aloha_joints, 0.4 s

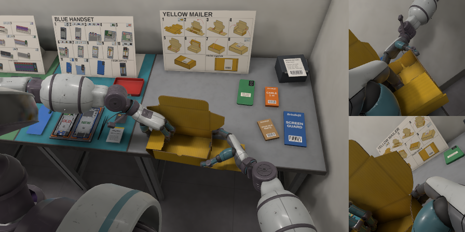R joints 17 56 -23 104 133 -30 -13, 565 -224 40, -6 94 -33, 100 7 0, 119, tips 21 -19 148, 30 129 151, 6 129 154. L joints 91 42 -99 109 90 -31 -30, 565 -31 36, 1 -17 -99, -6 98 -17, 37, tips 21 -25 153, 30 -82 154, 6 -83 153. Torso joints 495. Base. Camera 22 -358 986, 55 25 -79, 29 -95 -10
[1.588, 0.739, -1.728, 1.902, 1.576, -0.533, -0.528, 0.31, 0.021, -0.025, 0.153, 0.030, -0.082, 0.154, 0.006, -0.083, 0.153, 0.296, 0.973, -0.394, 1.808, 2.315, -0.518, -0.230, 1.00, 0.021, -0.019, 0.148, 0.030, 0.129, 0.151, 0.006, 0.129, 0.154, 0.495, 0.000, 0.000, 0.000]

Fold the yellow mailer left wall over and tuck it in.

[1.594, 0.727, -1.737, 1.895, 1.567, -0.536, -0.511, 0.52, 0.021, -0.014, 0.153, 0.030, -0.098, 0.155, 0.006, -0.098, 0.154, 0.302, 0.975, -0.404, 1.806, 2.310, -0.519, -0.224, 0.95, 0.020, 0.003, 0.152, 0.030, 0.108, 0.155, 0.005, 0.111, 0.154, 0.496, 0.000, 0.000, 0.000]
